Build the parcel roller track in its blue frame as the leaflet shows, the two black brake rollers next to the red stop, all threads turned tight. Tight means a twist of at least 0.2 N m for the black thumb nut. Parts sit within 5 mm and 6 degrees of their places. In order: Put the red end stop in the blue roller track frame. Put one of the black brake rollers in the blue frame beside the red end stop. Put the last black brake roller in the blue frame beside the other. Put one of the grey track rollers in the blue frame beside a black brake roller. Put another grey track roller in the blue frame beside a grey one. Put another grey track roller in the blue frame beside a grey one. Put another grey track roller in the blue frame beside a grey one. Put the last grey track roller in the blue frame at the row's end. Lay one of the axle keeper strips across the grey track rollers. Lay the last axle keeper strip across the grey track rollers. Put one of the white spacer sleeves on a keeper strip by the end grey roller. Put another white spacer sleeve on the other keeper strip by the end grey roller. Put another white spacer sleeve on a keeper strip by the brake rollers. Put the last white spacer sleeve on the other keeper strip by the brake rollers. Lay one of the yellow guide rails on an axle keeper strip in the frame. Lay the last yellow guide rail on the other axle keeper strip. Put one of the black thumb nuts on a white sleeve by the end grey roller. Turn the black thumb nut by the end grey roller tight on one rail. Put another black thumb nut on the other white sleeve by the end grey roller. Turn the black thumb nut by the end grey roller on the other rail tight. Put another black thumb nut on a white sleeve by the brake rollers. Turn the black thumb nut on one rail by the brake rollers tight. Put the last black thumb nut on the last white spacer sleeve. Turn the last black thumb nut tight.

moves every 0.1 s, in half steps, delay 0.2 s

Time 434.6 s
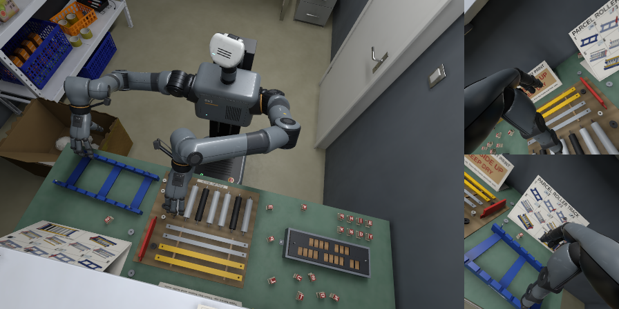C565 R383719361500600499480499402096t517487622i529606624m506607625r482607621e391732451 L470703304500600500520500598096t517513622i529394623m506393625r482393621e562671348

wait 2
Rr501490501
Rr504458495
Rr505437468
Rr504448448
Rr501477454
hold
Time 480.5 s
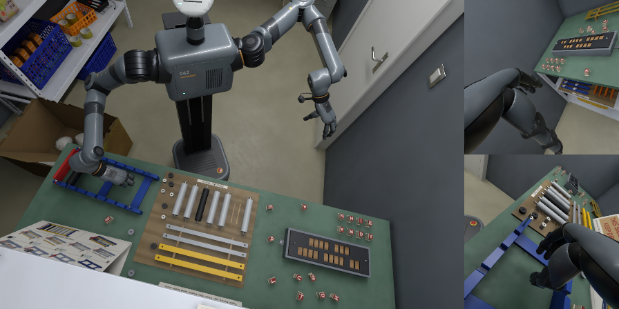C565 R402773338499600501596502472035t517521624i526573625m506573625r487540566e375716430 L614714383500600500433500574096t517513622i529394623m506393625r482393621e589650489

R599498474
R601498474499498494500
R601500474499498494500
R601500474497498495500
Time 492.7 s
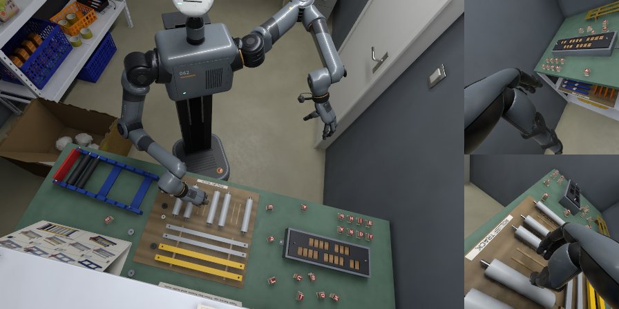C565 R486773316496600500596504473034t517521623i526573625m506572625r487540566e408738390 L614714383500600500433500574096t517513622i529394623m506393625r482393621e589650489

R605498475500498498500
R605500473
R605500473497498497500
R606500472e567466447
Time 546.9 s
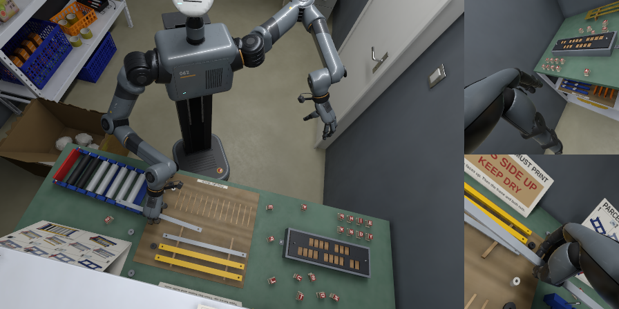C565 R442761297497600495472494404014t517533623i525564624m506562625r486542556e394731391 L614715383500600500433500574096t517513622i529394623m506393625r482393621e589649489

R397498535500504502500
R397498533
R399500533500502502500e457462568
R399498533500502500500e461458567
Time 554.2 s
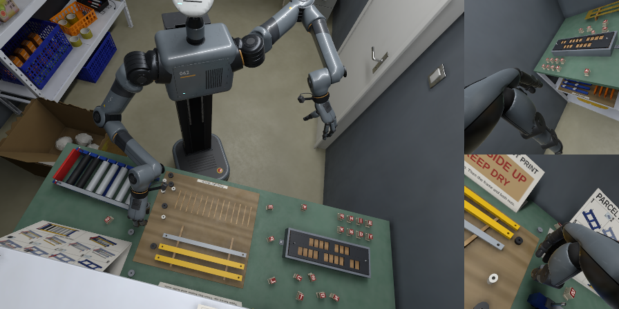C565 R433762293499600495474495404021t516528623i525566624m506565625r487540566e386727396 L614714383500600500433500574096t517513622i529394623m506393625r482393621e589649489

R597500458
R595500460
R595500460
R595500460500498500500
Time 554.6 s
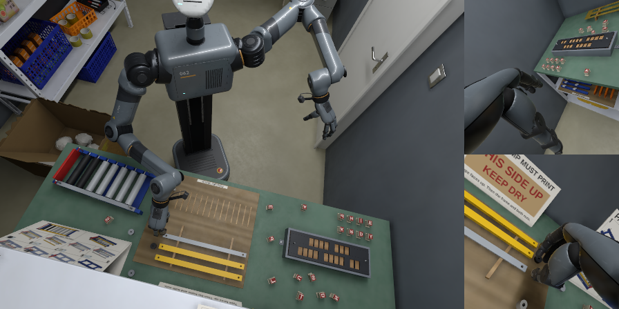C565 R454762284499600494474494404021t516528623i525566624m506565625r487540566e400730381 L614714383500600500433500574096t517513622i529394623m506393625r482393621e589650489

R595500460e575486445
R593504461e575480451
R592510461e578480456
R582528466
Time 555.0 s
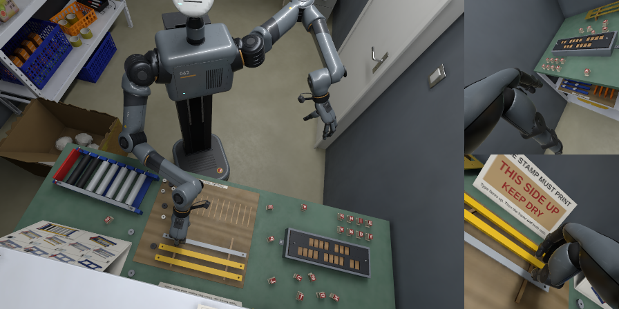C565 R474762276499600495475495403021t516528623i525566624m506565625r487540566e417729369 L614714383500600500433500574096t517513622i529394623m506393625r482393621e589650489

R567546471
R547560480498498499500
R528568489
R513560495
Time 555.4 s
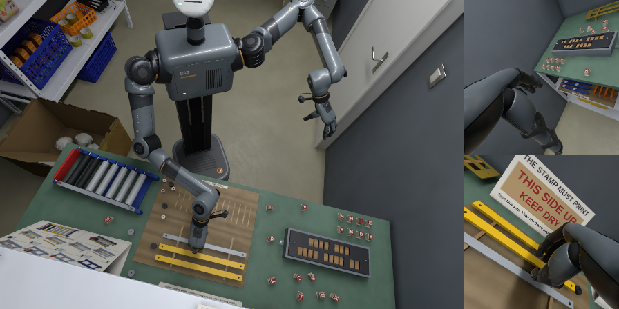C565 R491769268499600495475495403021t516528623i525566624m506565625r487540566e433725361 L614715383500600500433500574096t517513622i529394623m506393625r482393621e589650489

R503544497
R498524500500500500500
hold
R498502500
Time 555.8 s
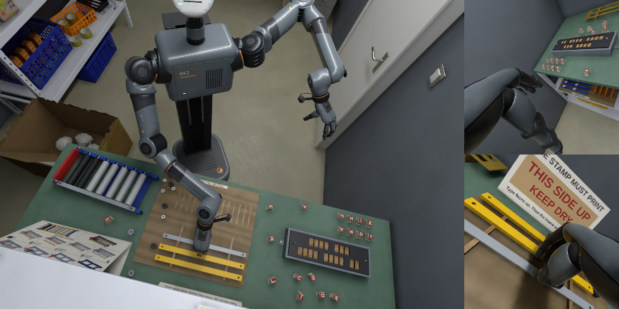C565 R494781267499600495476494403021t516528623i525566624m506565625r487540566e439725361 L614714383500600500433500574096t517513622i529394623m506393625r482393621e589650489

hold
R498502500
R500512500
R500522500500500498500
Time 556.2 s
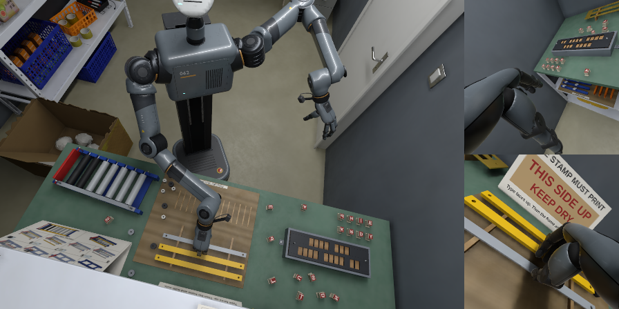C565 R494781267499600495476494403021t516528623i525566624m506565625r487540566e440725361 L614714383500600500433500574096t517513622i529394623m506393625r482393621e589650489

R500526500
R500524500
R500516502
R501510504
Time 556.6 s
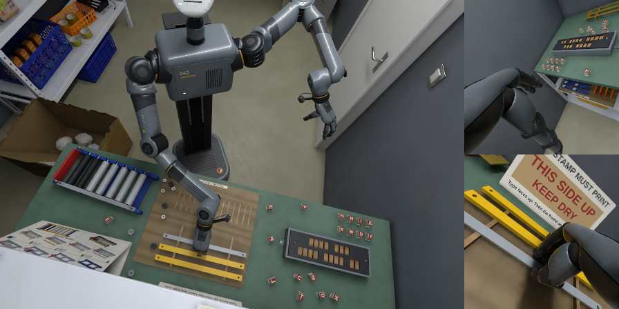C565 R494786267499600495476494403021t516528623i525566624m506565625r487540566e441725362 L614715383500600500433500574096t517513622i529394623m506393625r482393621e589650489

R501508506
R501508506
hold
hold
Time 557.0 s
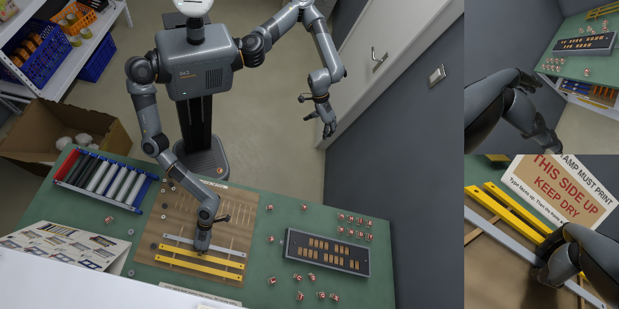C565 R494788268499600494476494403021t516528623i525566624m506566625r487540566e441726362 L614714383500600500433500574096t517513622i529394623m506393625r482393621e589650489

hold
Rt500505500i500496500
hold
Rt500505500i500501500
Rt500504500
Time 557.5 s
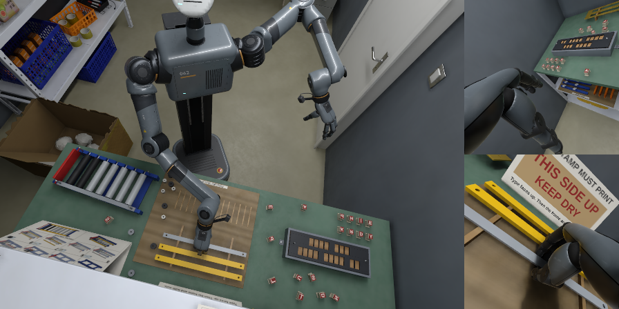C565 R494788268499600494476494403018t517530624i525565624m506566625r487540566e441726363 L614714383500600500433500574096t517513622i529394623m506393625r482393621e589650489

Rt501502499i500498499m500498499
Rt501506498i500495499m500496498r500500498
Rt501510497i499493499m500494498r500500497
R500500500t501510497m500494498
R500490500r500500497
R498474500t501510497r500500497
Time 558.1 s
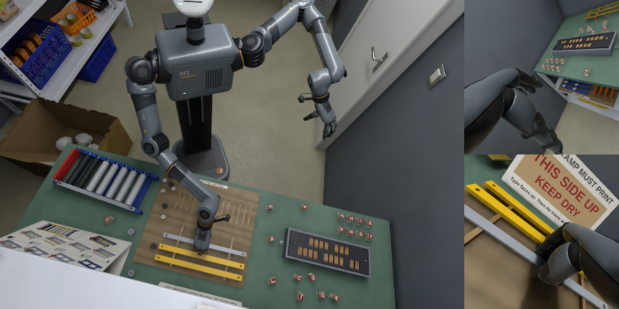C565 R494789268499600494476494403014t517533623i525564624m506564624r487540565e441726363 L614715383500600500433500574096t517513622i529394623m506393625r482393621e589650489

R496448501
R491420504r500500497e469496493
R480404511e457496494
R466402521e449502500
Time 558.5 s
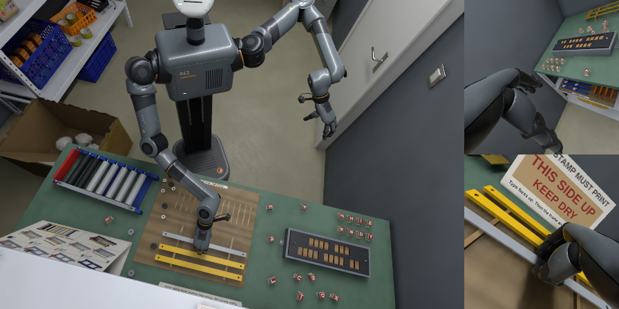C565 R494783268499600494476494403014t517534623i525564625m506564624r487540561e439726363 L614715383500600500433500574096t517513622i529394623m506393625r482393621e589650489

R445414530r500501498
R429430538502502501500
R414450545
R407470551500502500500r500501499
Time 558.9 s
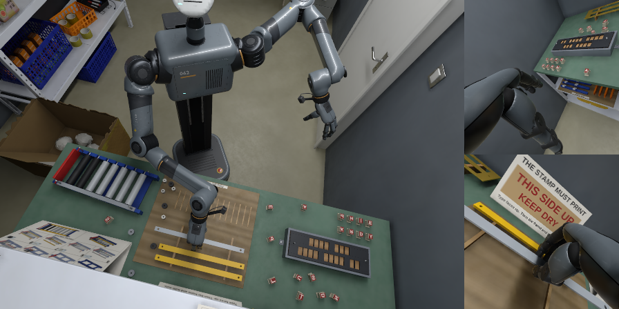C565 R487764272500600494476494403014t517534623i525564625m506564624r487541559e428727363 L614715383500600500433500574096t517513622i529394623m506393625r482393621e589650489

R404486554500502500500
R404494554
R404498554502502501500e420502560
R404500554502504501500e421496564
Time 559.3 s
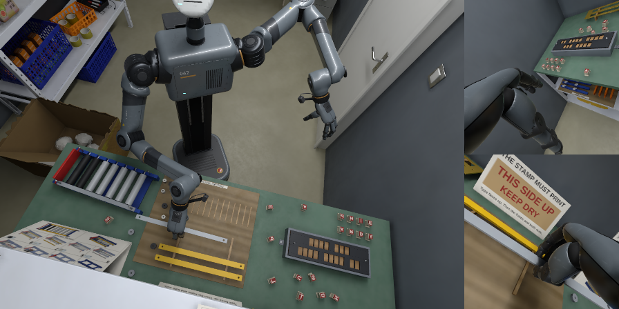C565 R468757283500600494474494404014t516534623i525564625m506564624r487542557e412731373 L614715383500600500433500574096t517513622i529394623m506393625r482393621e589650489

R402500553
R402498553500502500500
R404498554500502500500
R404498556
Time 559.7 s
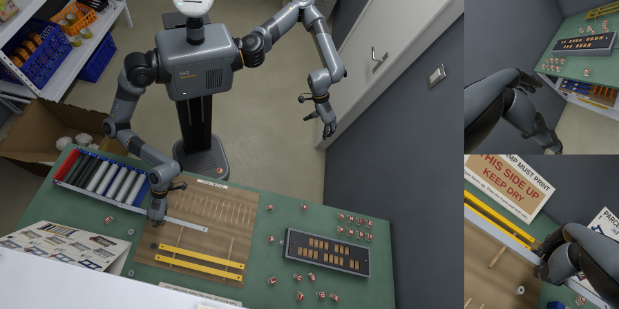C565 R447757294499600494473494404014t516534623i525564625m506564624r487542557e395731388 L614715383500600500433500574096t517513622i529394623m506393625r482393621e589650489

R404498554500502502500
R406498554500504500500
R405498552e458460588
R404498554e464456589
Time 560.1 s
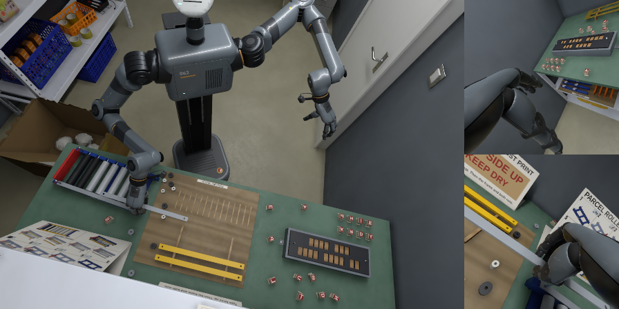C565 R427757306499600494472494404014t516534623i525564625m506564624r487542557e382726406 L614714383500600500433500574096t517513622i529394623m506393625r482393621e589650489

R406498554500502502500e474458589
R411500550e485460582
R429506540e493468565
R457516525500502500500e501484539
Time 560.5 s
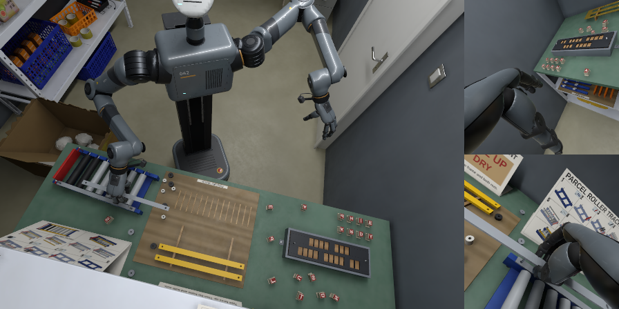C565 R406757318499600494471494405014t516534623i525564625m506564624r487542557e374717426 L614715383500600500433500574096t517513622i529394623m506393625r482393621e589650489

R480518511
R493508504500502502500
hold
Ri500494498m500496499r500501499
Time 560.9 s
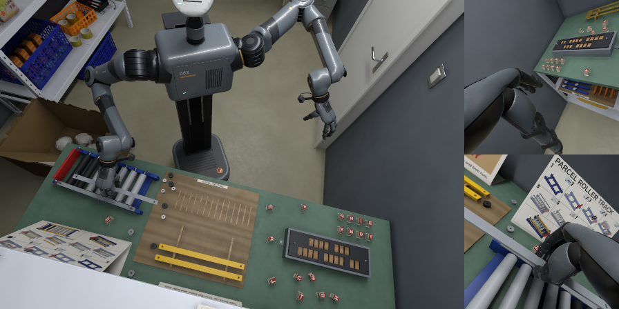C565 R396759324499600494470494405014t516534623i525564625m506564624r487542557e374713437 L614714383500600500433500574096t517513622i529394623m506393625r482393621e589650489

R500498500
B496500500
B485500499
B470500497
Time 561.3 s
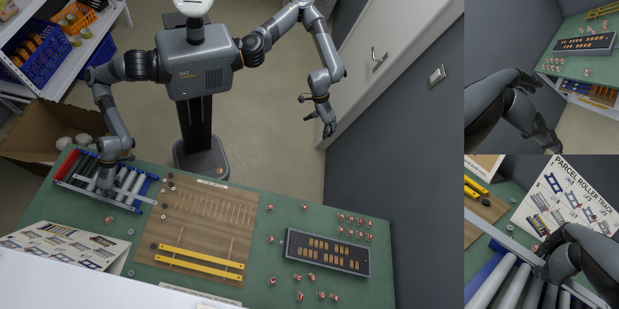C565 R396760324498600494469494405014t516534623i525564624m506564624r486543556e374713436 L614714383500600500433500574096t517513622i529394623m506393625r482393621e589650489

B457500494
B448501492
B444501492
B445501494
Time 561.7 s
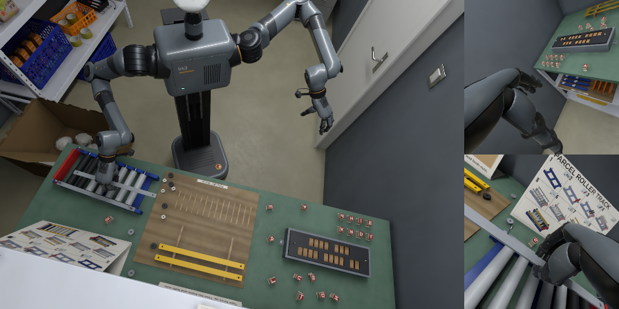C565 R392760334498600495469495405014t516534623i525563624m506564625r486543556e371713447 L611715392500600500433500574096t517513622i529394623m506393625r482393621e586650499

B451500496
B463500497
B478500498
hold
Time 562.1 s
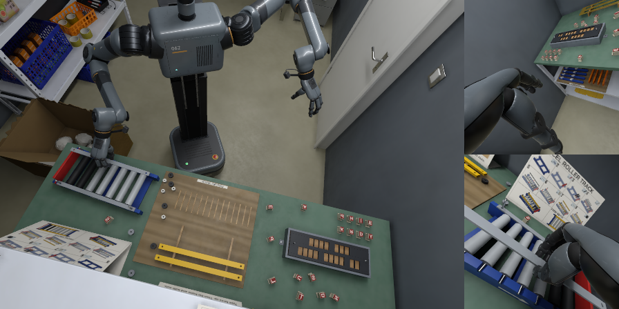C565 R383759359498600494467494406014t516534623i525563624m506564625r486543556e364713472 L602714414500600499435501576096t517513622i529394623m506393625r482393621e580650519

hold
hold
hold
hold
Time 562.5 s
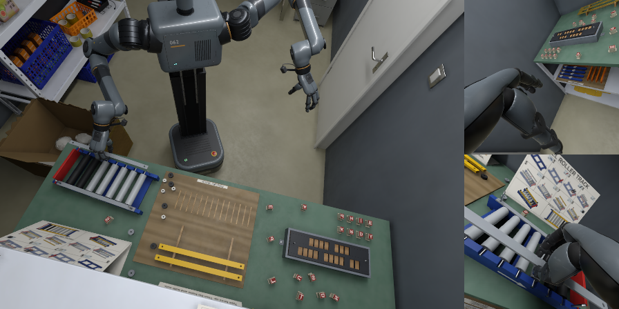C565 R381759365498600494467494406014t516534623i525563624m506564625r486543556e363713478 L601714418500600499435501576096t517513622i529394623m506393625r482393621e579650524

hold
hold
R501500498
hold
